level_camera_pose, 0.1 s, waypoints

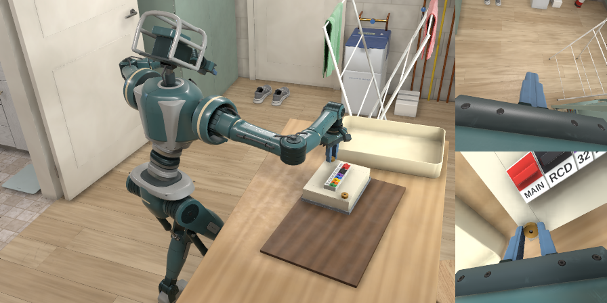R 351 1090 1647, 0 100 0, -77 0 -64, 24. L -124 1020 2380, 47 68 57, 79 -2 -62, 0. Base. Camera 1173, -3 53 85, 100 5 0
R588772662500600500423500436024 L469755845547568557579498438000 B500500500

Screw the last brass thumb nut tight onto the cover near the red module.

R588773662500600500408500461015
